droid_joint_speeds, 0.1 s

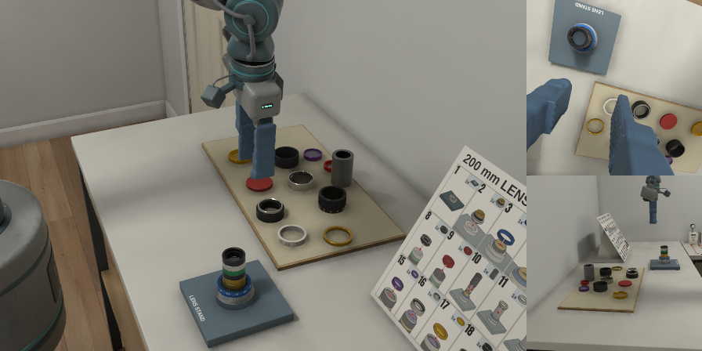R joints 28 20 98 6 65 -30, 497 -223 249, 0 11 -99, 2 99 11, 46. Torso joints 163. Base. Camera 172 -1038 757, 33 78 -53, 92 -40 0

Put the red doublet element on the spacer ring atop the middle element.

[-0.45, 0.25, -0.53, -0.06, 0.31, -0.27, 0.49, 0.000, 0.000, 0.000, 0.00]
